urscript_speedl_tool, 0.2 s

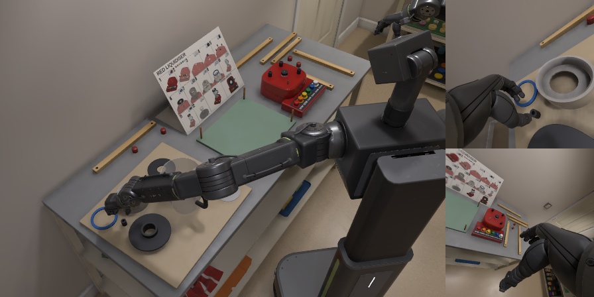R 553 764 1192, 0 100 0, -47 0 88, 81, tips 13 -10 103, 18 89 104, 3 90 105, -11 90 102, -24 88 86. L -359 1121 736, 0 100 1, 94 0 -34, 32, tips 12 -17 104, 20 -61 106, 5 -62 105, -9 -34 56, -18 -33 50. Base. Camera 2051, -1 74 67, 100 1 0

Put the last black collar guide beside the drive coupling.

speedl(in_tool([0.000, 0.000, 0.000, 0.00, 0.00, 0.00]), a=5) # right
rq_move(0) # right
set_thumb([0.000, 0.000, 0.000]) # right
set_index([0.000, 0.000, 0.000]) # right
set_middle([0.000, 0.000, 0.000]) # right
set_ring([0.000, 0.000, 0.000]) # right
set_little([0.000, 0.000, 0.000]) # right
speedl(in_tool([-0.004, 0.001, 0.080, -0.01, -0.01, -0.03]), a=5) # left
rq_move(154) # left
set_thumb([0.000, 0.000, 0.000]) # left
set_index([0.000, 0.000, 0.000]) # left
set_middle([0.000, 0.000, 0.000]) # left
set_ring([0.000, 0.000, 0.000]) # left
set_little([0.000, 0.000, 0.000]) # left
set_base([0.000, 0.000, 0.00])
